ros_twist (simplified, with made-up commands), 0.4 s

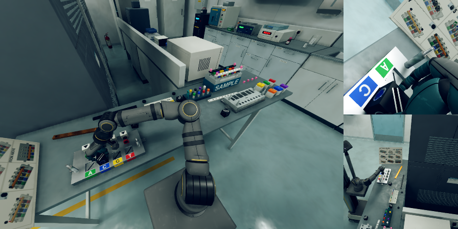R 367 316 56, 0 1 -100, -2 100 1, 23, tips 12 14 104, 12 61 106, 6 38 53. Base. Camera 12 123 583, 62 -32 -72, -45 -89 0

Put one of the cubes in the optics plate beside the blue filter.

twist: {linear: {x: -0.001, y: 0.000, z: -0.005}, angular: {x: 0.00, y: 0.00, z: 0.00}}
gripper: {position: 0.009}
thumb: {thumb_x: -0.001, thumb_y: -0.042, thumb_z: 0.011}
index: {index_x: -0.006, index_y: 0.042, index_z: 0.011}
middle: {middle_x: 0.000, middle_y: 0.000, middle_z: 0.000}
cmd_vel: {linear: {x: 0.000, y: 0.000}, angular: {z: 0.000}}
